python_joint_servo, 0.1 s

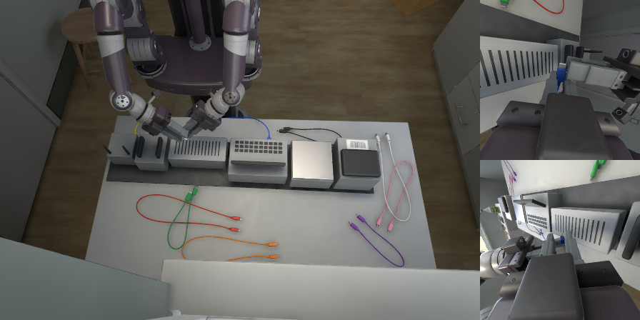R joints -4 2 23 113 66 49 -51, 407 -12 178, 16 71 -69, 16 -71 -69, 23. L joints -6 -1 22 127 85 43 -70, 381 4 160, 27 -71 -65, -17 -70 70, 15. Torso joints 621. Base. Camera 918 228 1139, -41 -4 -91, -4 100 -2
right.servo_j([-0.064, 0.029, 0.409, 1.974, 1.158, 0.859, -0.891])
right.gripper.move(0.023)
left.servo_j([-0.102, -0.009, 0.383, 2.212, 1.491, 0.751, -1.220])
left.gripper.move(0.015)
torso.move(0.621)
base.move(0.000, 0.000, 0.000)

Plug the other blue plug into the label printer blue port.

right.servo_j([0.021, -0.040, 0.407, 2.006, 1.159, 0.916, -0.965])
left.servo_j([-0.102, -0.010, 0.383, 2.213, 1.491, 0.751, -1.220])
left.gripper.move(0.000)
base.move(0.000, 0.000, -0.001)
